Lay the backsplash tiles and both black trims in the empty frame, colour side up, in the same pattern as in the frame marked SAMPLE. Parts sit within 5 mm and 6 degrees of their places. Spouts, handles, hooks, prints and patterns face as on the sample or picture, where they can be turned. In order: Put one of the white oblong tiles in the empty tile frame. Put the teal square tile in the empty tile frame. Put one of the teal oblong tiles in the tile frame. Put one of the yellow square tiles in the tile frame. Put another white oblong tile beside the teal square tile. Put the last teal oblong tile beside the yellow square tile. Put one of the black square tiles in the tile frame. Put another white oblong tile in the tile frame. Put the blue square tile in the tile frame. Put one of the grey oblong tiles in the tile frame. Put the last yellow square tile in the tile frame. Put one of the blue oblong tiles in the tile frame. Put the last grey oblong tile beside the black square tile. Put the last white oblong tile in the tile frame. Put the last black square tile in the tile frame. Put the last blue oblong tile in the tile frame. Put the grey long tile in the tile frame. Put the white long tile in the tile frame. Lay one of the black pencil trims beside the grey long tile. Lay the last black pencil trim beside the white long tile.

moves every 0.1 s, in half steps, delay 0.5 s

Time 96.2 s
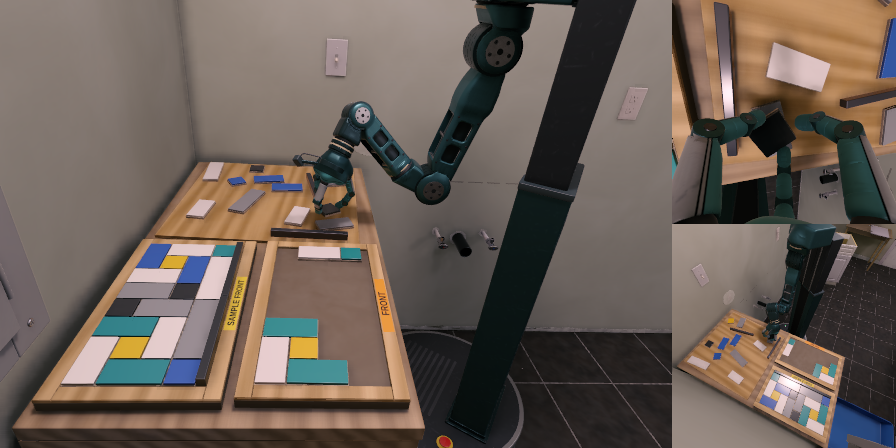C529 R500622492484596523541485590045t500466652i520512650m470518652e568605497

R469498388498462499500
R469500388498462501500
R471500388499462502500
R471500388500462500500
R471502388498462499500
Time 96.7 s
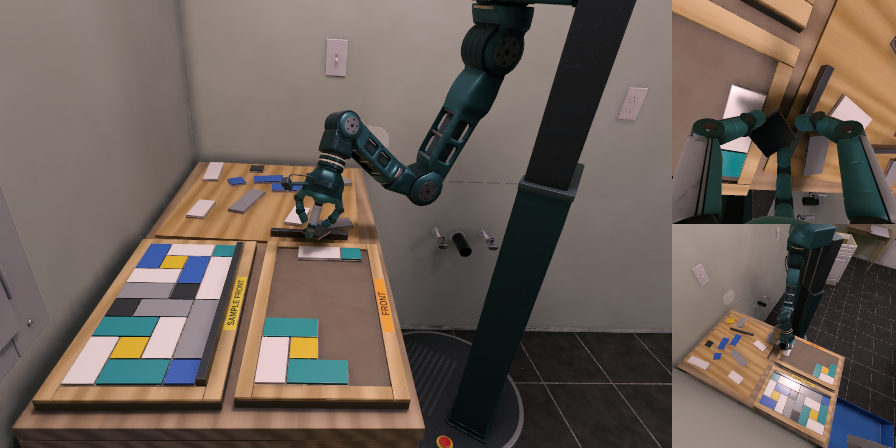C529 R493622463477596516509486599045t500466652i520512650m470518652e559602488

R471506388498462499500
R471510393498464501500
R476516413498470501500
R484518438498480499500
R492512469498490499500
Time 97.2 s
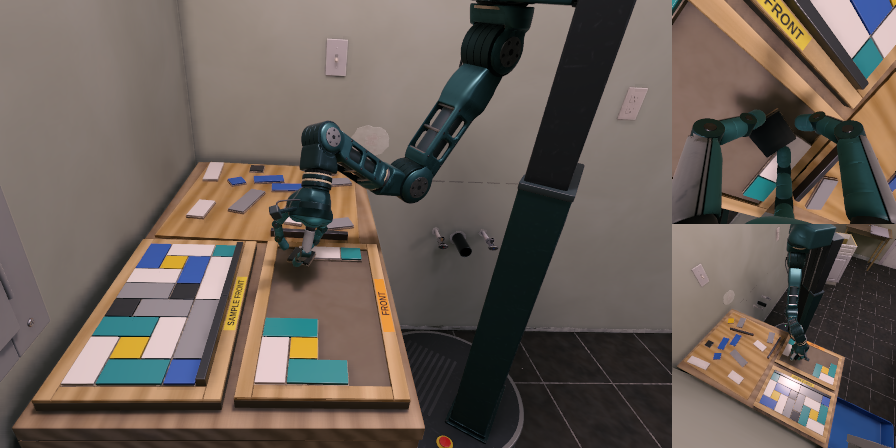C529 R485622434473596508476485596045t500466652i520512650m470518652e548594474

R496504491
hold
hold
hold
hold
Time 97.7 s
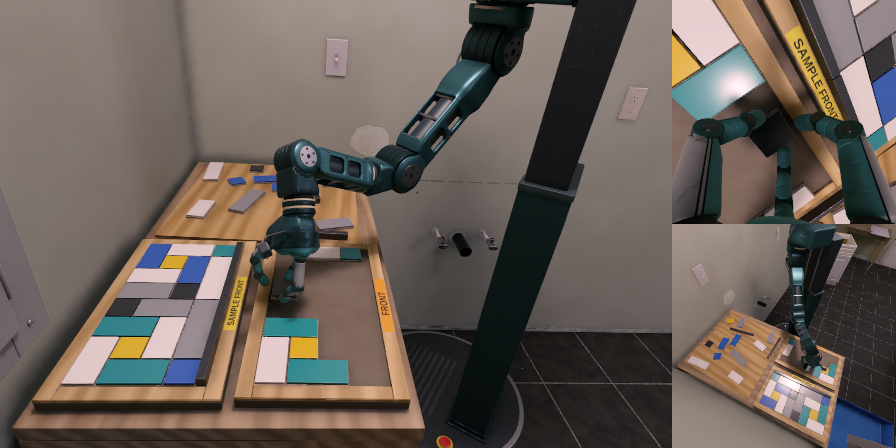C529 R479625409473596500450486586045t500466652i520512650m470518652e539581461

R498506501500498500500
R496514501
R496520501
R498520501
R498516501502500501500
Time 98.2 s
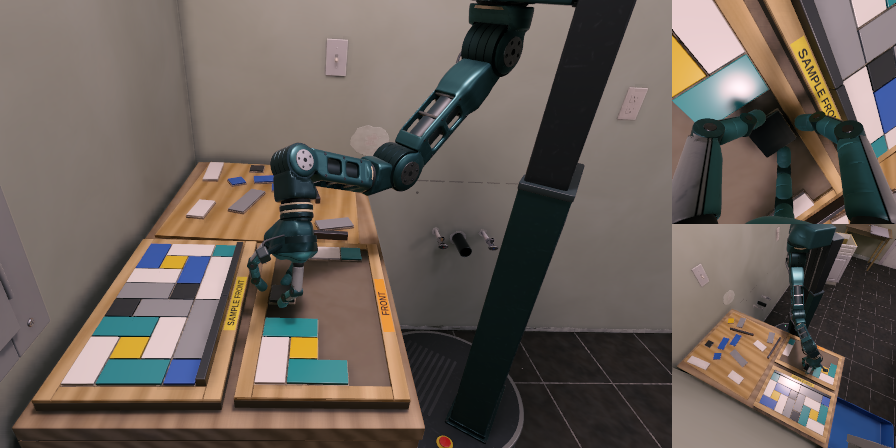C529 R479626408473596499449486585045t500466652i520512650m470518652e538581461

R496512501t500505499m505497499
Rt500502500m502499500
R500502500t500499500i501500500m499500500
Rt500498500i501501500
Ri502501500m499501499
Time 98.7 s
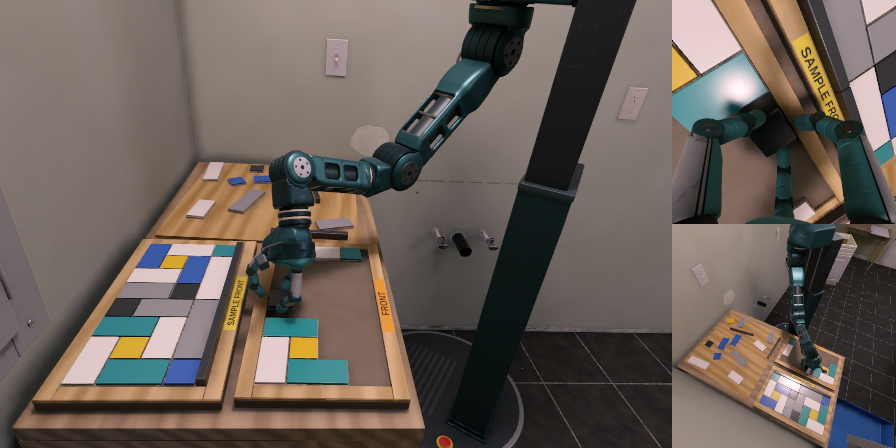C529 R478630408473596499448486585045t500466652i520512650m470518652e538581461

Rt500497500i503502500m498501500
Rt500495500i507504501m496502500
Rt500495500i510506502
Rt500496500i509505502m498501500
Rt500497499i506504501m501500500
Rt500498500
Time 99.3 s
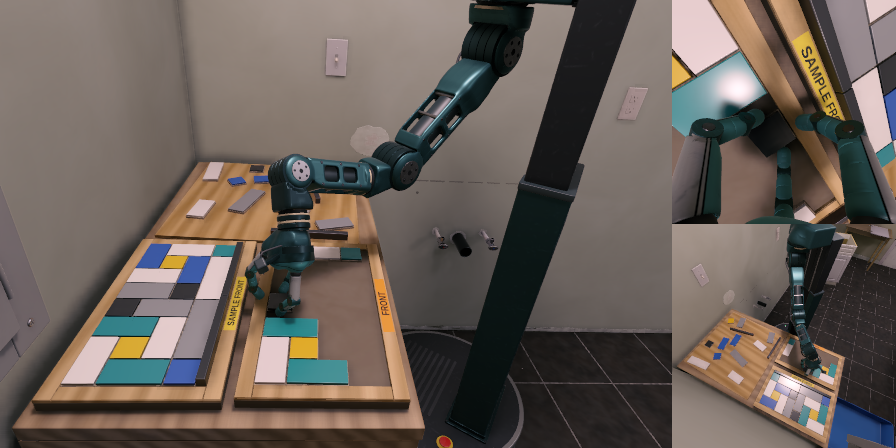C529 R477631408472596499448486584048t500464653i521512650m468518652e538580461

R498500499
Rt500500501i501501500
hold
Rt500501500
hold
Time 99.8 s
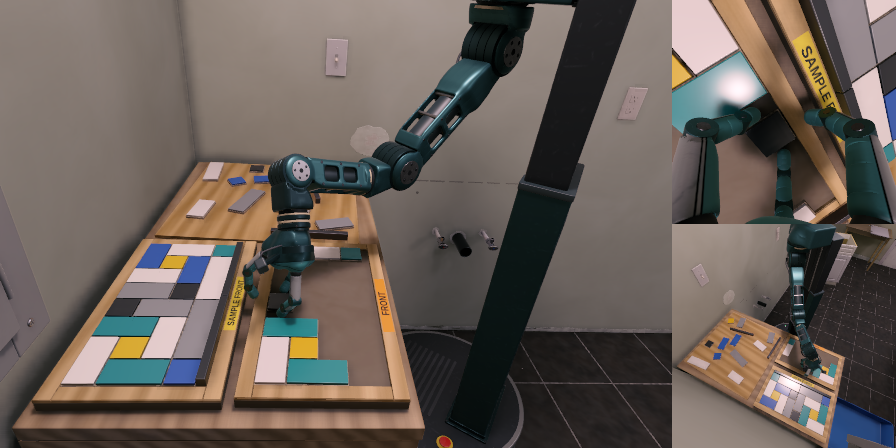C529 R477631408472596499448486584062t500459652i532518652m465520652e538580461

hold
R499496502489500501500t500501500
R499494504479500500500
R498492506473500499500t500501500
R498492501475500499500
R498496491485500500500
R501500482494500500500
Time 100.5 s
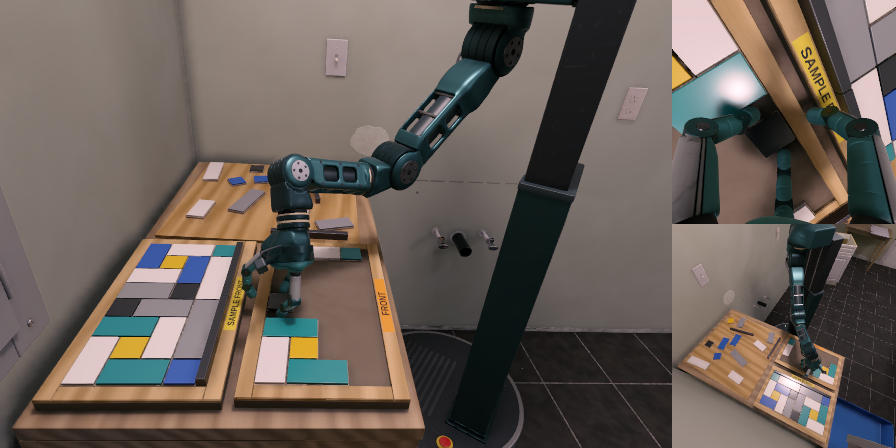C529 R477631408472596499448486584063t500459652i534519652m466520652e538580461

R500500477
R500500477
R500500484
R501498490
R499498496
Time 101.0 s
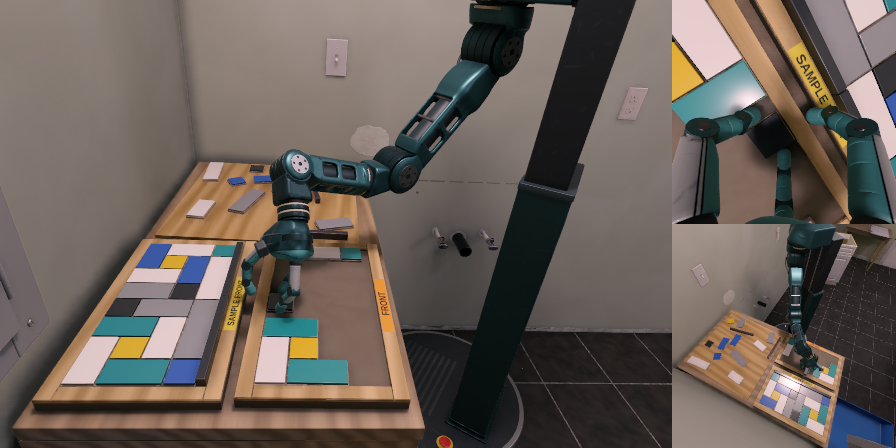C529 R477629407473595482449501586062t500460653i534519652m466520652e539585467

hold
hold
hold
R501492502
R500482506
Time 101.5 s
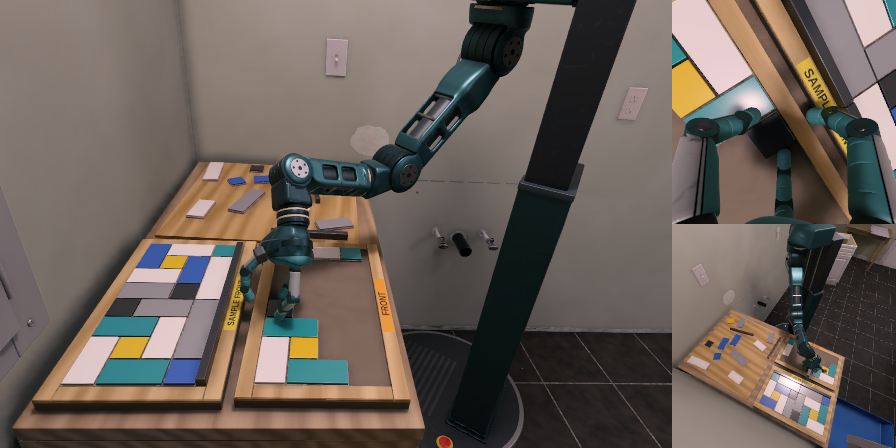C529 R477629403473594482448502586062t500460653i534519652m466520652e539583464

R500470508
R501462511500502500500t500497500i503502500m498501500
R502466532499506498500
R502478561498512493500t500498500m498501500
R504486590495518488500
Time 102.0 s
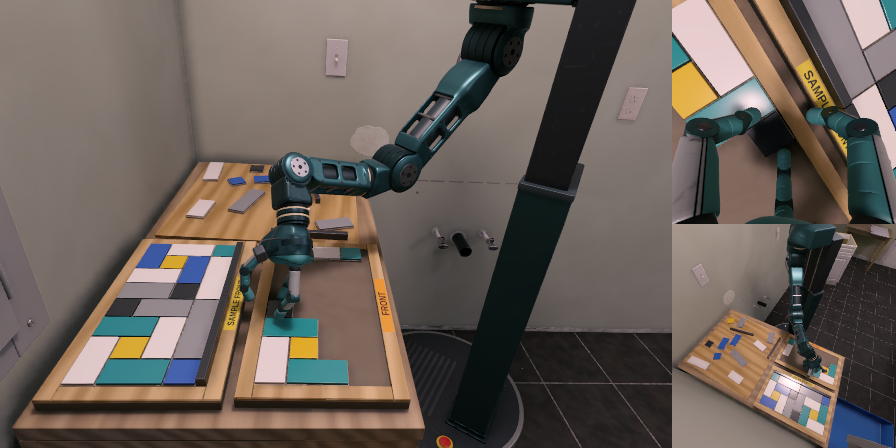C529 R477628402473594481448502586062t500460653i534519652m466520652e538583464

R505490609493522488500
R505496618493524488500
R507500618494524486500
R507500618494524486500
R505502618494524486500
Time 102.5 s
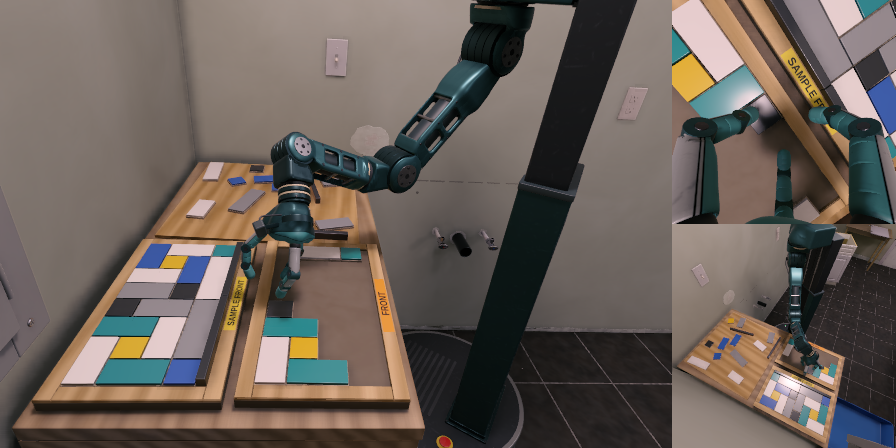C529 R477621411474595482454504588067t500458653i536521652m464521652e539585468

R505502618494524486500
R505502618494524486500
R507502618494524486500
R505504618494524486500
R505506618493524488500
